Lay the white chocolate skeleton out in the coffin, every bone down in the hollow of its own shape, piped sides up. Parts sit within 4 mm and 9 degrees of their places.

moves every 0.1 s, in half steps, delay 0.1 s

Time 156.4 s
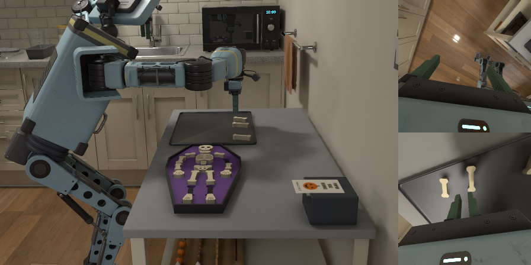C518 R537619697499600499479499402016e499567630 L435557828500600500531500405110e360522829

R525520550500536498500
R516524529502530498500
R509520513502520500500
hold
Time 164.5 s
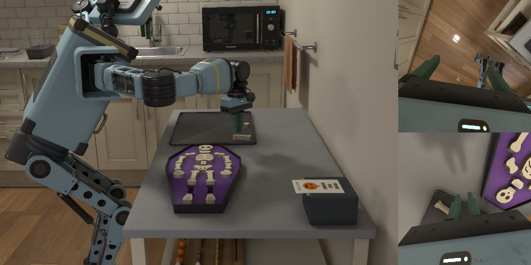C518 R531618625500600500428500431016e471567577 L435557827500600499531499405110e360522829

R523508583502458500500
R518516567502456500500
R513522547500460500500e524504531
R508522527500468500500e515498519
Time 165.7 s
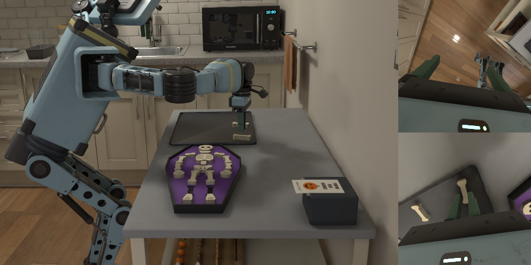C518 R537624647500600500469500405017e484569591 L435557828500600499531499405110e360522829

R500528500
R502526500
R502520500
R500512500
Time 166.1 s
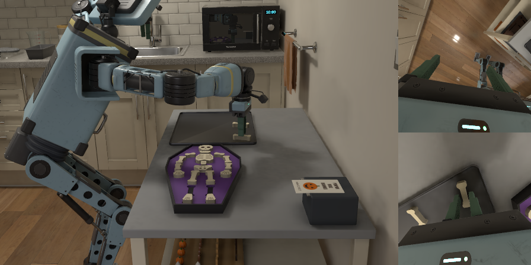C518 R537629647500600500469500405021e484571591 L435557828500600499531499405110e360522829

R500506500
hold
hold
hold
R500500500502500500487
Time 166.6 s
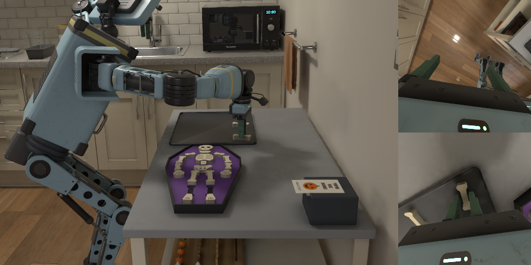C518 R537631647500600500469500405021e484571591 L435557828500600499531499405110e360522829

hold
hold
hold
R500492500
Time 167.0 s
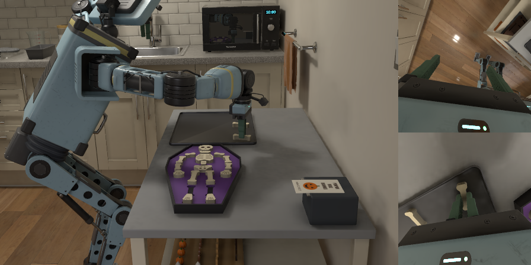C518 R537631647500600500469500405011e484571591 L435557828500600499531499405110e360522829

R500478500
R496464492500504500500
R492454473500512500500
R485458447500522500500
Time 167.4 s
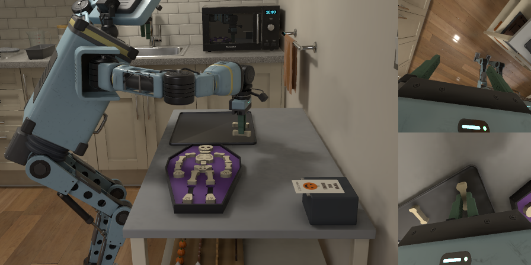C518 R537624645500600501465501406011e482569589 L435557828500600499531499405110e360522829

R477470419500528500500
R472486402500530500500
R468496396500532500500
R468500396500532502500
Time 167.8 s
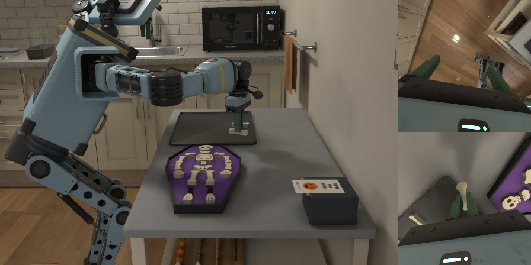C518 R531620625501600501445501416011e470567576 L435557827500600499531499405110e360522829

R470500394500530502500
R470500394498530500500
R468500394498530500500
R468500394500530500500
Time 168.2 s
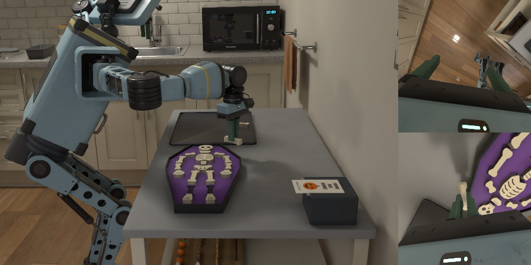C518 R524620603500600500428500431011e455567566 L435557828500600499531499405110e360522829

R470500394500532500500
R470500396500532500500
R470500396500530500500
R470500394500530500500
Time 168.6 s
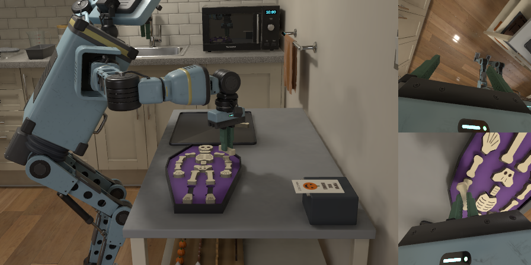C518 R518620580501600501414501450011e442565561 L435557828500600499531499405110e360522829

R468500394498532500500e457500485
R468500394498532502500e461504488
R470498394500530500500
R470500396500530500500
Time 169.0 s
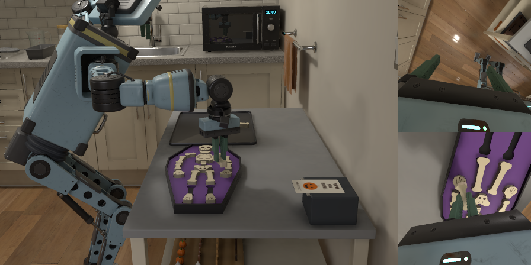C518 R512619557500600500404501471011e434565558 L435557827500600499531499405110e360522829

R470502398498530500500
R473504408498532500500
R478508423500532500500
R483512443500528500500
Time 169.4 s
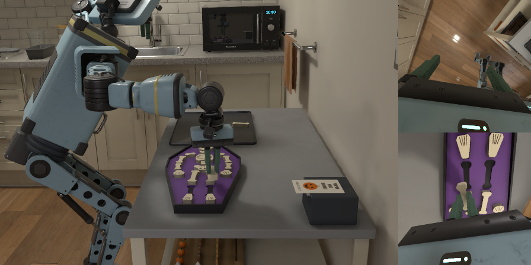C518 R506621537500600500400500494011e431564558 L435557828500600499531499405110e360522829

R490516465498522500500
R495514482498514500500
hold
R500500500500502500500
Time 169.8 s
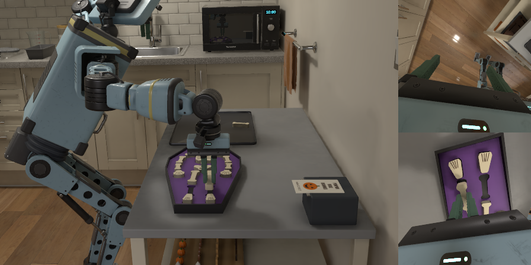C518 R504623532500600500400500506011e431564558 L435557828500600499531499405110e360522829

hold
hold
R502506500
R502514500
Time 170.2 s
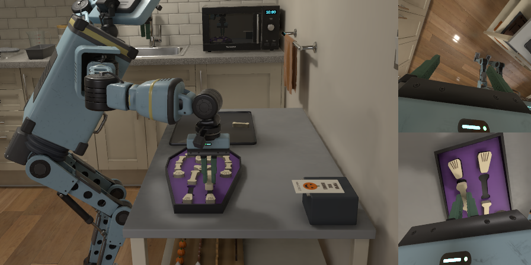C518 R504623532500600500400500506011e431564558 L435557828500600499531499405110e360522829

R502518500
R500518500
R500516500
R500512500
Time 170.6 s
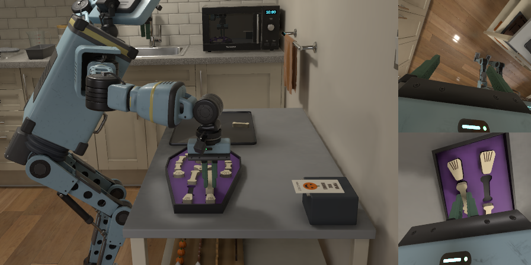C518 R505627532500600500400500506011e432564558 L435557828500600499531499405110e360522829

R500510500
R500508500
hold
hold
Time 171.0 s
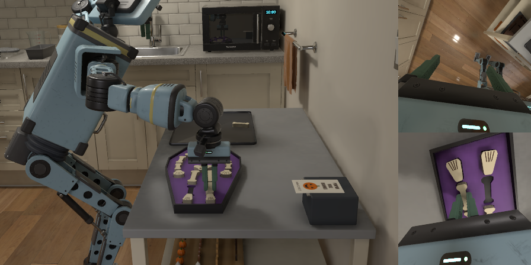C518 R505629532500600500400500506011e432564558 L435557828500600499531499405110e360522829

R500502500502500500505
hold
hold
hold
R500492500
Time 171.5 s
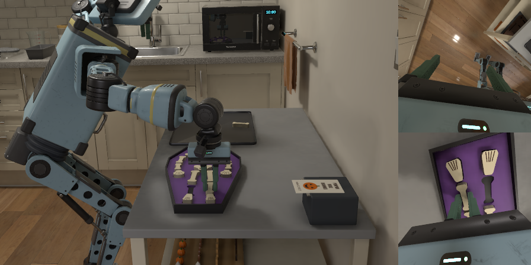C518 R505629532500600501400500506016e432564558 L435557828500600499531499405110e360522829

R500478500e498506498
R501464510498498500500
R506454530500490500500
R513458559500482502500
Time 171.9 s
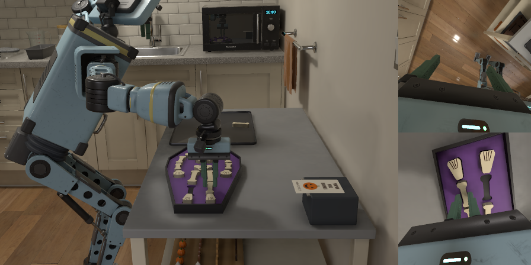C518 R505623534500600500400500505016e431565558 L435557827500600499531499405110e360522829

R521474585500478502500
R524490602500476500500
R526496608500474500500
R526500608500474500500
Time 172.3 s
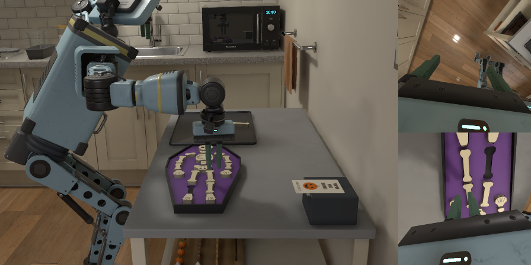C518 R509618549500600500400500490016e431564558 L435557828500600499531499405110e360522829

R526500608502474500500
R526500610502476500500
R526500610502476500500
R526500610500474500500
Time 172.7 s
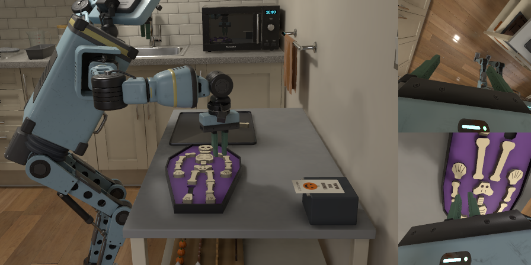C518 R515618576500600500405500469016e440564560 L435557827500600500531499405110e360522829

R526502608500474500500
R526500608500476500500
R526500608502476500500
R526500610502474500500e568504532
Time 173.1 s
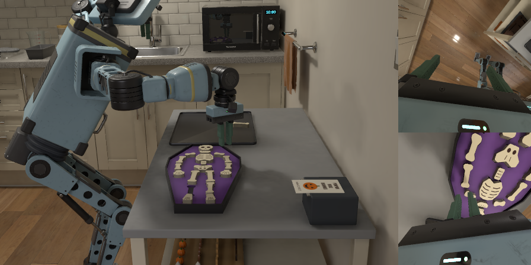C518 R520618599500600500412500452016e453566565 L435557828500600500531499405110e360522829

R526500610500474500500e570502538
R526500608500476500500e573500546
R524502608500476500500
R526500610502474500500
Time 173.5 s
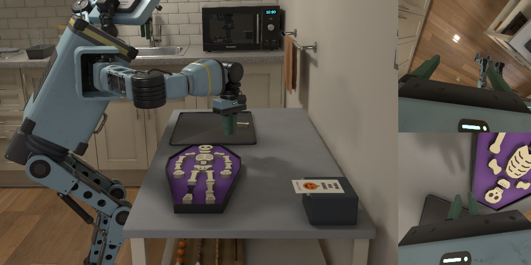C518 R525618623500600500423499436016e468566574 L435557828500600499531499405110e360522829

R526500608502474500500
R526500608500476500500
R526500608500476500500
R526500610500476500500e559496580
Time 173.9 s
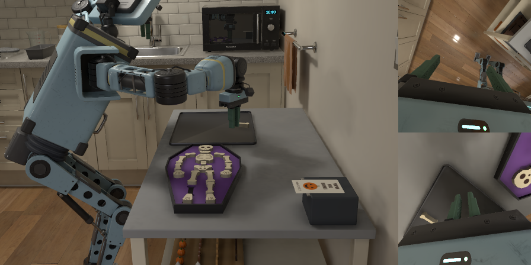C518 R530618643499600500434500425016e479567585 L435557827500600500531499405110e360522829

R524500608500476500500
R524500608500474498500
R524502606500474498500
R523506595500476500500
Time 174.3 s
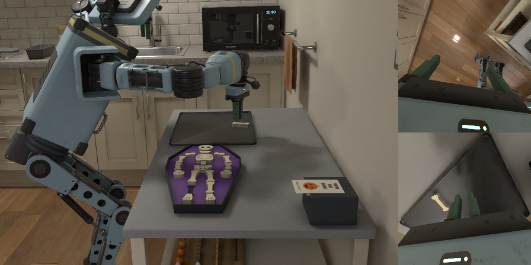C518 R536618670499600499452499412016e494567608 L435557828500600500531499405110e360522829

R519514579502476500500
R513522557502478500500
R508524533500480498500
R505518514500486498500
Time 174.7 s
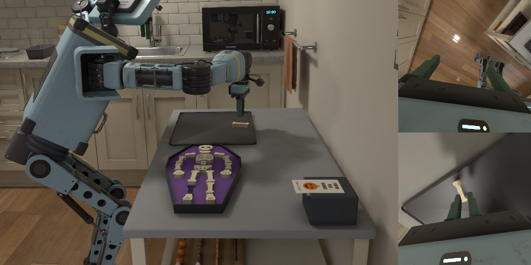C518 R539622685499600500468499405016e497569621 L435557828500600499531499405110e360522829

R502508504
hold
hold
R500512500500502500505
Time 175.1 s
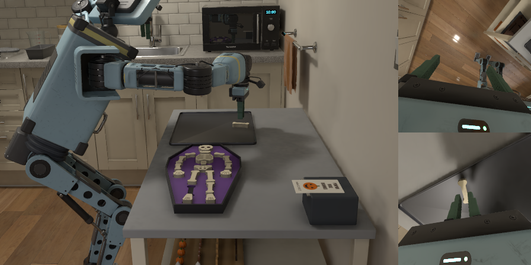C518 R540623686500600500472500404016e498570621 L435557828500600499531499405110e360522829

R500524500
R500530500
R500526500
R500520500
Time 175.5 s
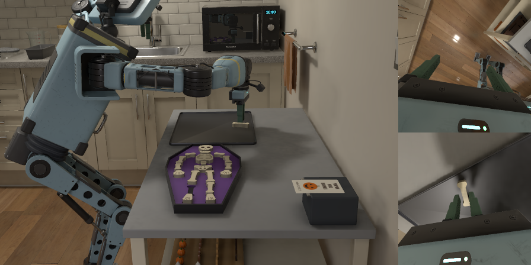C518 R540628686499600500471500404021e497572621 L435557828500600499531499405110e360522829

R500514500
hold
R500502500
hold
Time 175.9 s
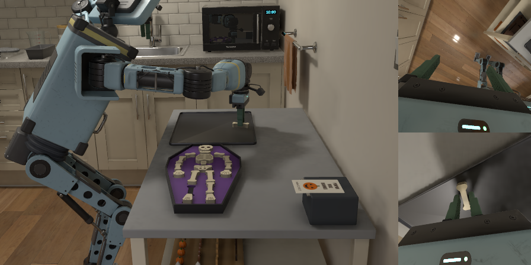C518 R540631686499600500471500404021e497573621 L435557828500600499531499405110e360522829

hold
R500500500502500500487
hold
hold
hold
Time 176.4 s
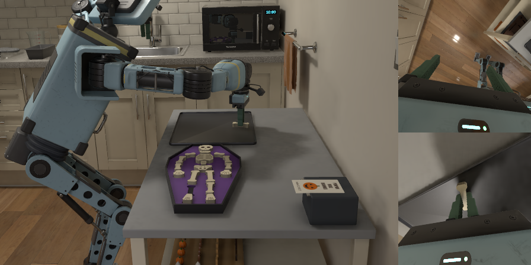C518 R540631686500600501471500404011e497573621 L435557827500600499531499405110e360522829

R500492500
R500478500
R497462490500504498500
R490452469500510500500
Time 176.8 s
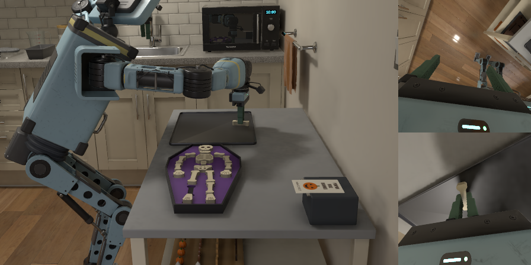C518 R539628686500600501471501404011e497572621 L435557828500600499531499405110e360522829

R481456443500518500500
R473472416500522500500e473480418
R468488400500524502500
R466496394500526502500
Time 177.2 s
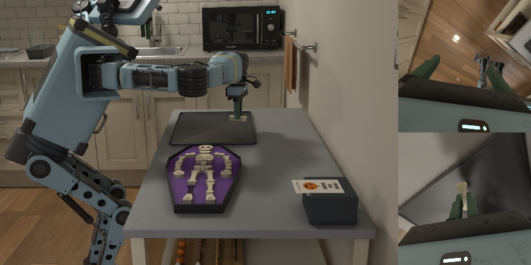C518 R535620672501600501458501409011e494568609 L435557828500600499531499405110e360522829

R464500392498526502500
R464500392498524500500
R466500394500524500500
R466500394500526502500
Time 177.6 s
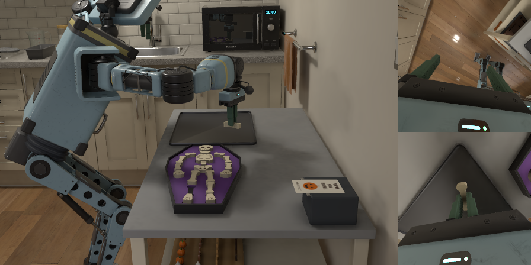C518 R527620646501600500440501420011e479568584 L435557828500600499531499405110e360522829

R466500392500526502500
R466500392500524500500
R466500394500524500500
R464500394500524502500
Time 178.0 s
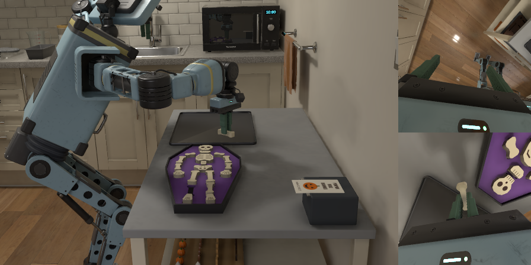C518 R520620625501600501427501431011e466567573 L435557828500600499531499405110e360522829

R464500394498526502500
R466500394498526500500
R466500394500524500500
R464500392500524500500
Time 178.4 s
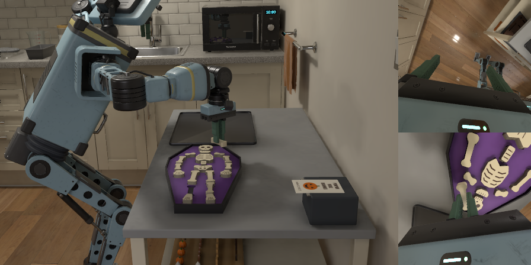C518 R512620599500600500415500448011e444565561 L435557828500600499531499405110e360522829

R464500392500526500500e427496478
R466500392498526500500e435498484
R466500394498524500500e441498489
R466500394500524500500e442500491
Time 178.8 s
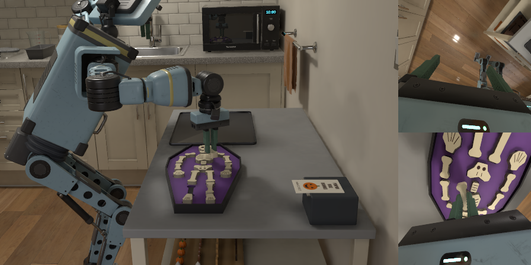C518 R505620576500600500406500465011e429564557 L435557828500600499531499405110e360522829

R464500394500526500500
R466498392498526500500
R466500394498524500500
R466500396500524500500
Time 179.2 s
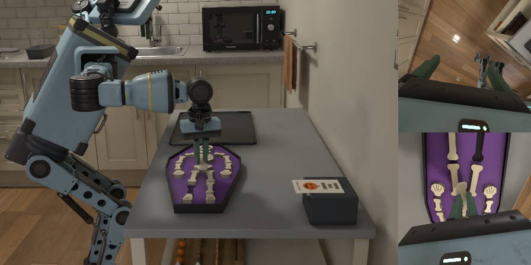C518 R498620553500600500401500483011e420563557 L435557828500600499531499405110e360522829

R470504404500526500500e484502499
R475508420498526500500e490506499
R481514441498522500500
R486516461498518500500
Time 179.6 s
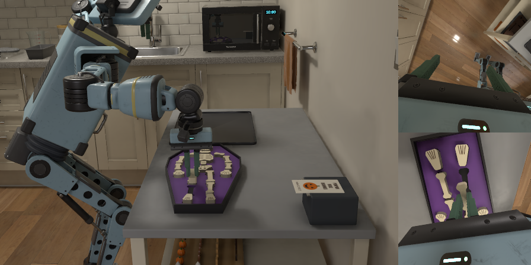C518 R492621537500600500400500500011e417564556 L435557827500600499531499405110e360522829

R493514480500512500500
R498506494500506500500
hold
hold
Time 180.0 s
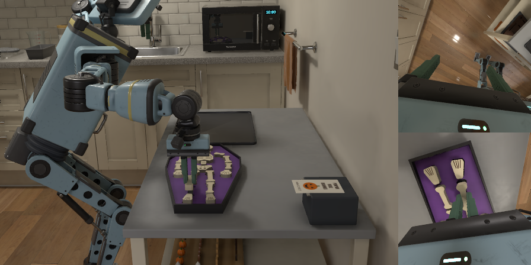C518 R491623533500600500400500507011e417564556 L435557828500600499531499405110e360522829

hold
R500506500502498500500
R500514500504496500500
R500518500
R500518500500498498500
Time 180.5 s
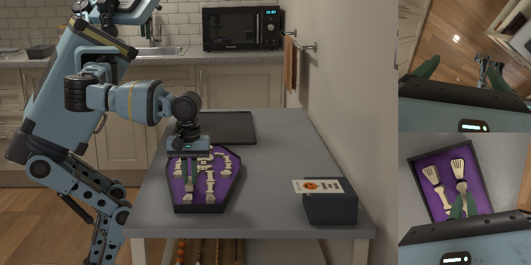C518 R491625533500600502400500506011e418564556 L435557828500600499531499405110e360522829

R502514500
R500512500
R500510500
R500508500
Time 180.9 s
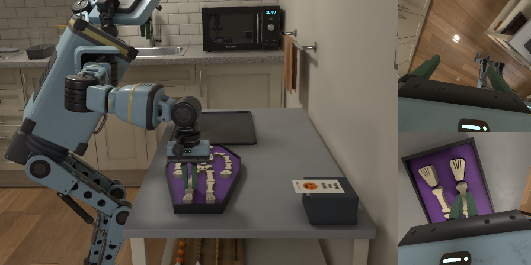C518 R491628533501600501400501505011e417564556 L435557828500600499531499405110e360522829

hold
hold
R500502500502500500510
R500502500502500500508
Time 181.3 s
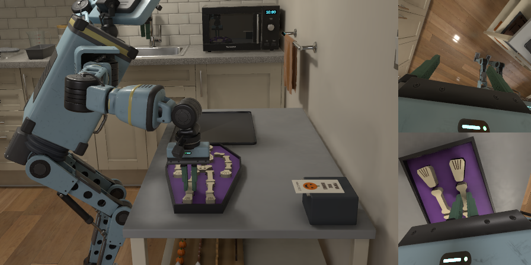C518 R491629533501600501400501505016e418564556 L435557828500600499531499405110e360522829

hold
hold
R500498500
R500488500
R500472500
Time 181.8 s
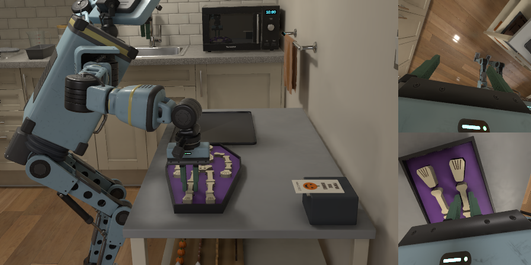C518 R491628533501600502400501505019e418564556 L435557828500600499531499405110e360522829

R498454502e494502500
R496442508
R482434527
R467430546
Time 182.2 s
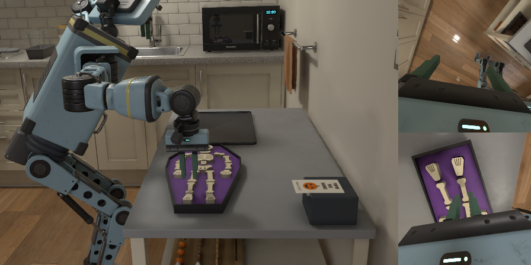C518 R490616535501600502400501505019e414563556 L435557827500600499531499405110e360522829

R459428558e452492503
R458428560
R461428558e457470508
R463432556e457446512
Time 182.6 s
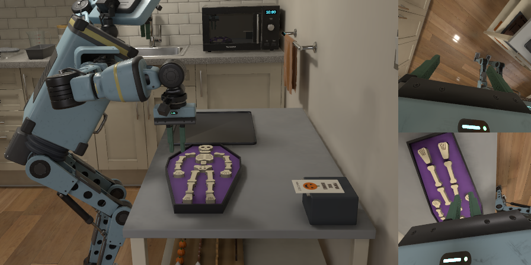C518 R482603546501600501400501505019e407562557 L435557828500600499531499405110e360522829

R467442550e463438514
R474452541e473454512
R482468529e483470509
R489480519e492482506
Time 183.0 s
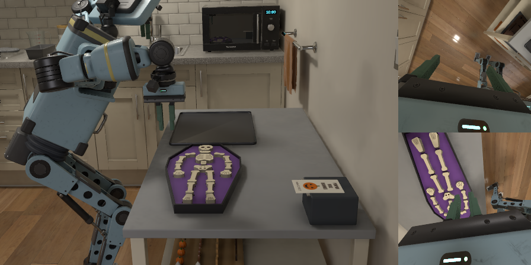C518 R475590556501600502400501505019e398549560 L435557828500600499531499405110e360522829

R493490510e494488504
hold
hold
hold
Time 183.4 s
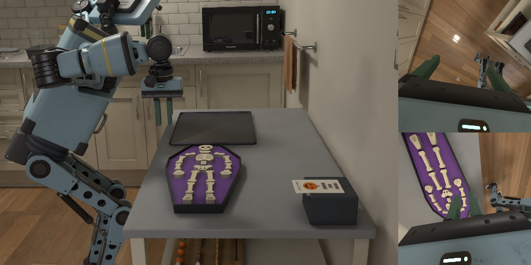C518 R474589558501600502400501505019e397548561 L435557828500600499531499405110e360522829

hold
hold
hold
hold
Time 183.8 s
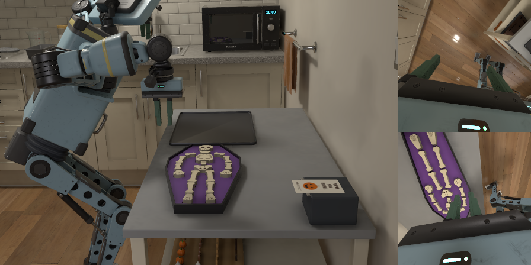C518 R474589558501600502400501505019e397548561 L435557828500600499531499405110e360522829

hold
hold
hold
hold
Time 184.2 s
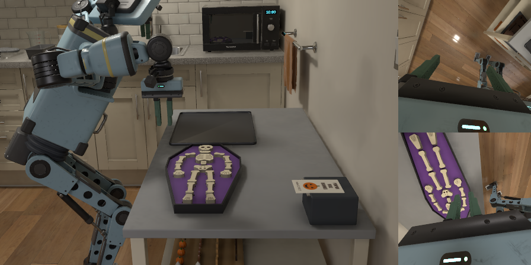C518 R474589558501600502400501505019e397548561 L435557828500600499531499405110e360522829

done
